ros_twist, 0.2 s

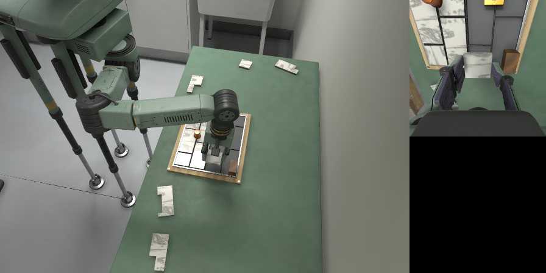R 687 -164 86, -9 -2 -100, 96 25 -9, 49. Base. Camera 901 -680 942, -26 54 -80, 90 44 0

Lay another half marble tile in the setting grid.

twist: {linear: {x: 0.000, y: 0.001, z: -0.091}, angular: {x: 0.00, y: 0.00, z: 0.00}}
gripper: {position: 0.041}
cmd_vel: {linear: {x: 0.000, y: 0.000}, angular: {z: 0.00}}
